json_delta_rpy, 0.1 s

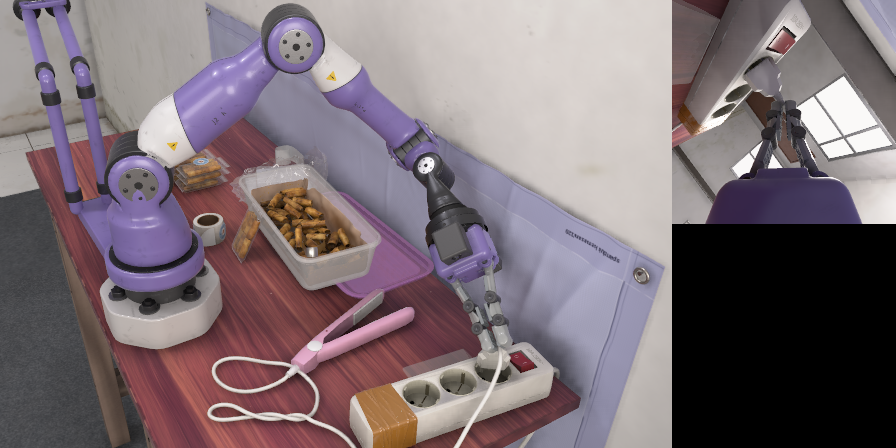R 243 -346 94, -26 -84 -48, 66 -52 55, 3. Camera -188 -721 565, 46 72 -52, 84 -54 0

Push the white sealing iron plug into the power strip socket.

{"arm": {"position": {"x": 1.7, "y": 1.7, "z": -1.1}, "rotation": {"roll": 5.1, "pitch": -2.3, "yaw": -0.2}, "grip": 0.00}}
